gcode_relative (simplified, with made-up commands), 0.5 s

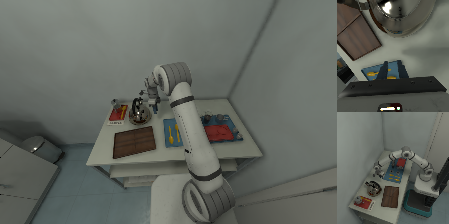R 602 206 962, -17 -6 -98, 96 -22 -15, 26. Base. Camera 4 145 1571, 69 -4 -72, -6 -100 0

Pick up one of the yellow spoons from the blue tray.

G91 G1 X-30.8 Y-27.3 Z-16.0 A-5.0 B3.3 C-19.3 S26.0
